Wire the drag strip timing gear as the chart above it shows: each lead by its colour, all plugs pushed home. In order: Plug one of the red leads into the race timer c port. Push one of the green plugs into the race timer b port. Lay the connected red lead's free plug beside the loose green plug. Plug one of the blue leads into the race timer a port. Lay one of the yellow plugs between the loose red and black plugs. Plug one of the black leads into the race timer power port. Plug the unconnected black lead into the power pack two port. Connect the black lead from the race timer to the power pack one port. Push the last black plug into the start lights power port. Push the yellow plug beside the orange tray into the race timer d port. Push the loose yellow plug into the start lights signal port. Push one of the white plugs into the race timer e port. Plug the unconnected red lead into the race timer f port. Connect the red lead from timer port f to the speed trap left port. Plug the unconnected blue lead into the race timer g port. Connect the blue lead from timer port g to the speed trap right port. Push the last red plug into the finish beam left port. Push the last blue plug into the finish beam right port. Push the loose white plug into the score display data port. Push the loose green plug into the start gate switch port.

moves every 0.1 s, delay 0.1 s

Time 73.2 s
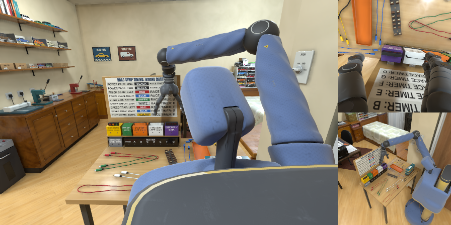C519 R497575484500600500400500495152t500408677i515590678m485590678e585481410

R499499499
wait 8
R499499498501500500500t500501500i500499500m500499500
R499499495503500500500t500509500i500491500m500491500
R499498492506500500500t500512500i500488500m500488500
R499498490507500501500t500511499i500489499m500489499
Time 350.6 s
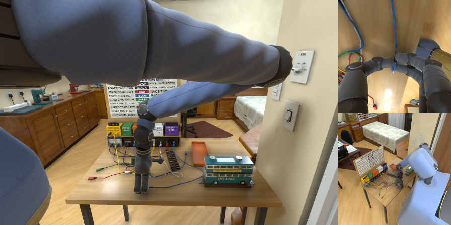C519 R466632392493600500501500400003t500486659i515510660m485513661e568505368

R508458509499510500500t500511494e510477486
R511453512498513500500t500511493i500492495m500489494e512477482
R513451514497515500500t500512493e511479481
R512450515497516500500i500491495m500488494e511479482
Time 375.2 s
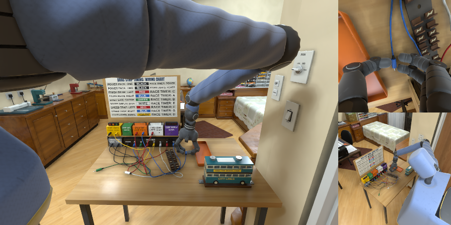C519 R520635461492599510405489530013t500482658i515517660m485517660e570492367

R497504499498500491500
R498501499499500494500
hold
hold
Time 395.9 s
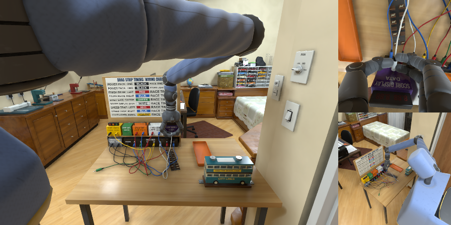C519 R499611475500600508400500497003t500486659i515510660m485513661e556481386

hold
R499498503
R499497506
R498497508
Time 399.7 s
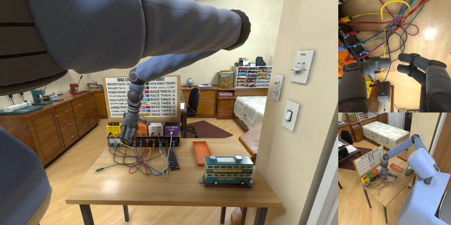C519 R438603444476597506478501402014t500481658i515517660m485517660e549476394

R452506477499470505500e474507523
R452516477499470505500e470512526
R453526478499472505500e466516528
R459533481499475504500
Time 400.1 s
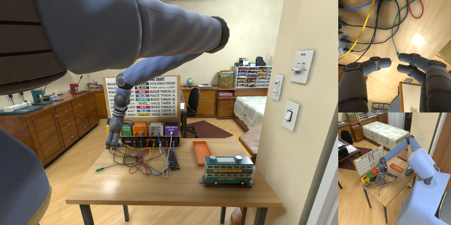C519 R417608435470595493523500403014t500481658i515517660m485517660e537478405

R465535482499478503500
R474527487499484503500
R482518490499490502500
R491508495500495501500
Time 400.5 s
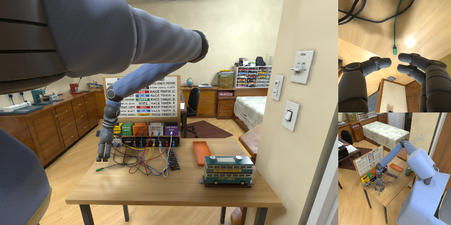C519 R403621429469594482550500413014t500481658i515517660m485517660e522486416

R497502497
hold
R500499499500500500500
hold
hold
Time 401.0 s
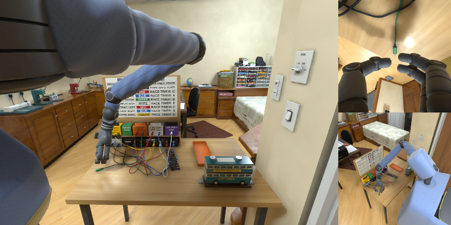C519 R402623428470593481552500415014t500481658i515517660m485517660e520488417

hold
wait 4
R499503499502499497500
R499507499504498494500
R499510499506497491500e475494513
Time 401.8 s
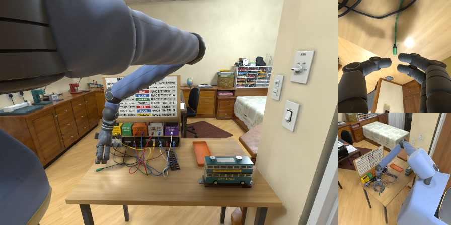C519 R402623428471594482553500415014t500481658i515517660m485517660e518488418

R499512499508496489500
R499512499508495488500
R499513499508496489500
R499513499506497492500
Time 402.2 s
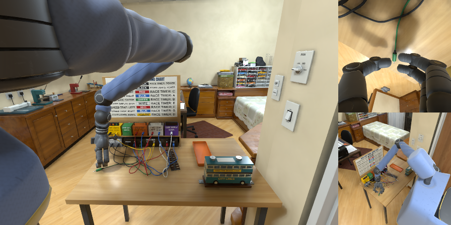C519 R403629428486598490557500418014t500481658i515517660m485517660e506486424

R500514498504498495500
R500514498502499497500
R499512499
R499506499
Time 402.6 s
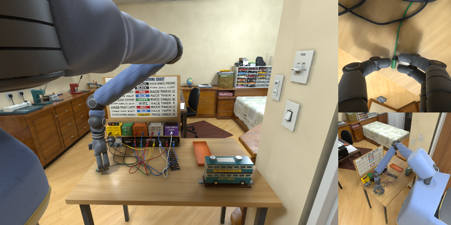C519 R403636428494600495560500420014t500481658i515517660m485517660e497489428

R499501499
hold
hold
hold
hold
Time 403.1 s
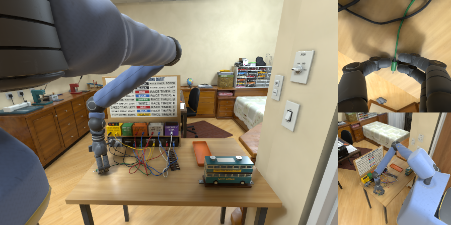C519 R403637428494600496560500420014t500481658i515517660m485517660e497490428

hold
Rt500505500i500495500m500495500
R499498499
Rt500505500i500495500m500495500
Rt500504500i500495500m500495500
Rt500499500i500495500m500499500
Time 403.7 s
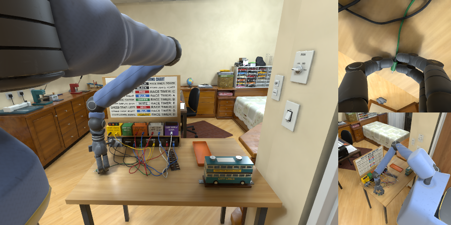C519 R403637428494600496560500420005t500485659i515513660m485513660e497489428

Ri500498500
R499499499t500505497i500496497m500495497
Rt500505498i500498498m500496498
hold
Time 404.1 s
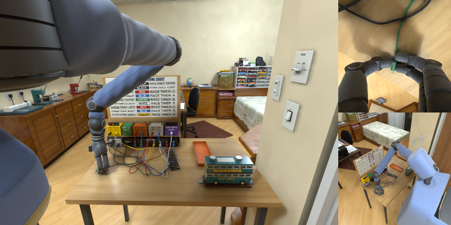C519 R403637428494600496560500420004t500485659i515510660m485512660e497489428

Ri500498499
Rm500495498
Rt500505497i500497499
R499497499
R499488498t500506496i500496498m500494497
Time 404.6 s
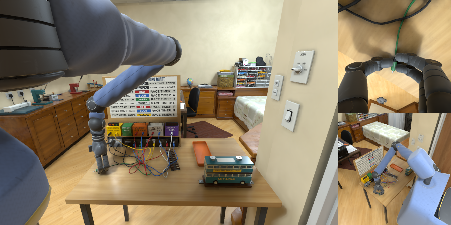C519 R403637428494600496560500420003t500485659i515510660m485512661e497489428

R500479495500502500500e505485498
R505478483500510500500t500508496m500493497
R510482469500518500500i500495497m500493496
R514486461500524500500
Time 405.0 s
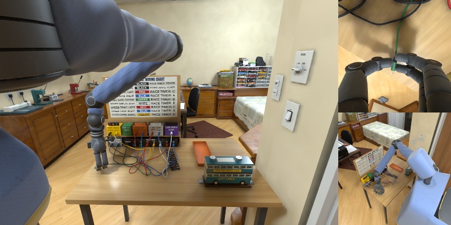C519 R404631425494600496555500416003t500485659i515510660m485512661e499485427

R515487461500528500500t500509495i500494497m500492496
R515482472500530500500e522496490
R515475487499530499500t500510494i500493496m500491495e521486490
R514467505499530499500e523479488
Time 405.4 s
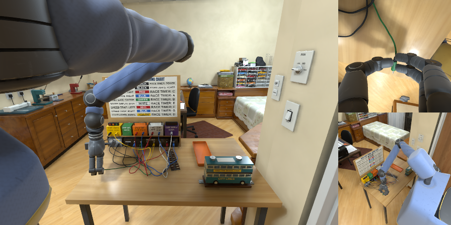C519 R411623410492600500513501401003t500486659i515510660m485512661e512483422

R514461518499530500500e525474485
R515461525500529500500t500511493i500492495m500489494
R513460529500529500500
R511467532499530499500
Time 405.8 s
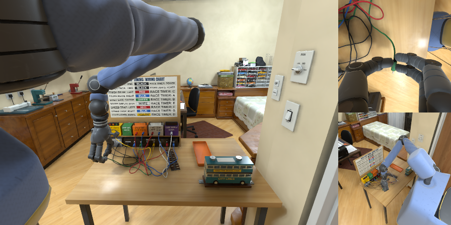C519 R418607418492600503469501405003t500486659i515510660m485512661e522472415

R509472536500530499500t500513492i500491495m500488494
R507479540500530499500e505488495
R505485544500530499500e500493499
R503491547500530499500e495499503
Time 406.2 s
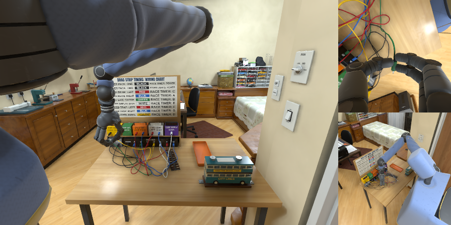C519 R422597432494600505434500424002t500486659i515510660m485512661e524467413

R502497549501530500500e492503505
R502504549501529499500e489507508
R501510547501529499500e487513510
R501521542501526499500e486518511
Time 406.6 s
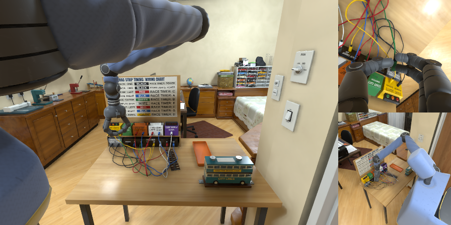C519 R424596453497600506408500460002t500486659i515510660m485512661e520468415

R500528535502521500500
R500527525502515500500
R500519515501509499500
R500509506501505499500
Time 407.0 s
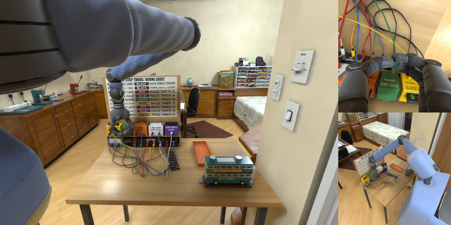C519 R425606469500600507400500492002t500486659i515510660m485512661e514476420

R499502501
hold
R499499498501499500500
hold
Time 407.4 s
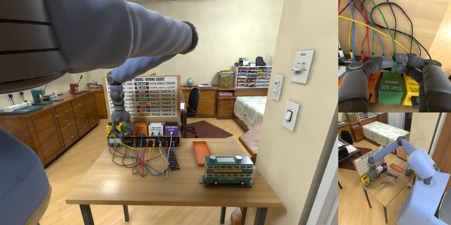C519 R425609471501600508400501496002t500486659i515510660m485512661e513478421

hold
hold
R499500503500501500500t500515490i500489493m500486492
R499502507
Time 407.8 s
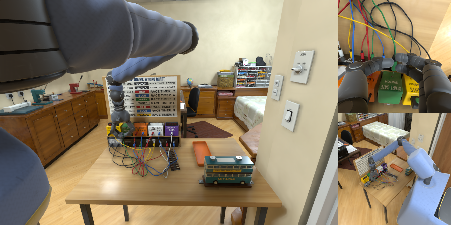C519 R425609471501600508400501495002t500486659i515510660m485512661e513478421

R499503509500502500500i500488493
R499503509
R499501508
R499500506t500516490
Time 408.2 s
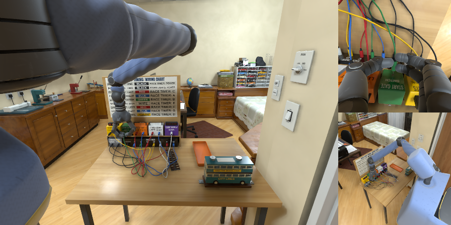C519 R425611476501600508400501498002t500486659i515509660m485512661e511480422

R499499505
R499498505
R499498503
hold
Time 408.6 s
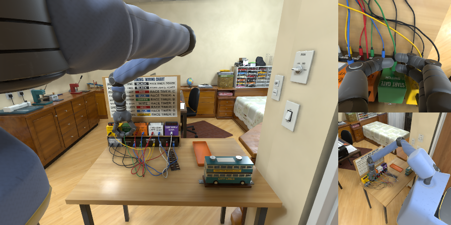C519 R425611478501600508400501498002t500486659i515509660m485512661e510480422

hold
R499497503
R499497506e498500501
R499497507e498500501
R499496508e498500501
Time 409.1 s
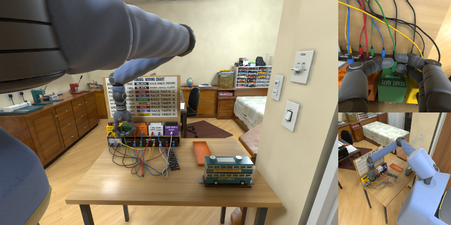C519 R425611479501600508400501498002t500486659i515509660m485513661e510480422

R499497509501501500500e498500501
R499497510e498500501
Re498501501
hold
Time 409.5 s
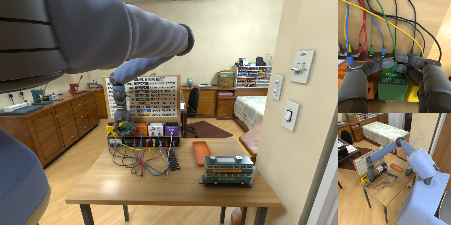C519 R425611480501600507400501498002t500486659i515509660m485512661e509479423

hold
hold
R499497503
R499498500m500485492
R499498499t500510492i500494495m500491494
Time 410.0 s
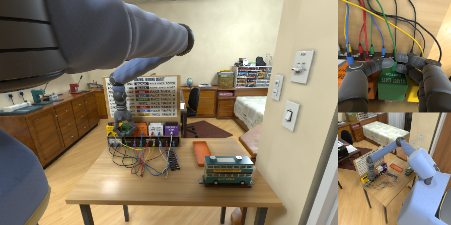C519 R425611480501600508400501498002t500486659i515509660m485512661e509480423

R499498498t500499498i500504498m500501497
Rt500492501i500511500m500508499
Rt500490501i500512501m500509499
Rt500490501m500508501
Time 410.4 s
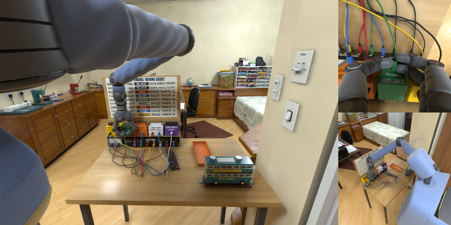C519 R425611480501600508400501498011t500482659i515515659m485516659e509479423

Rt500496499i500504500m500503500
Rt500500499i500501500
hold
R500497498
R499490493
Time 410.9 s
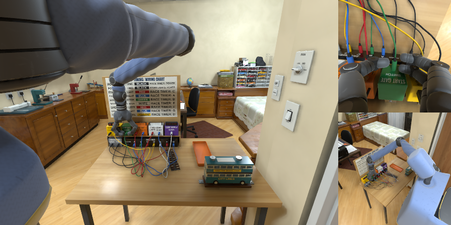C519 R425611480501600508400501498022t500477659i515521660m485521660e510479422

R499481487
R498477477501500500500e513489493
R500478468503501500500t500496500i500504500m500504500e518488490
R506477461507502500500t500491500i500509500m500509500e526487485
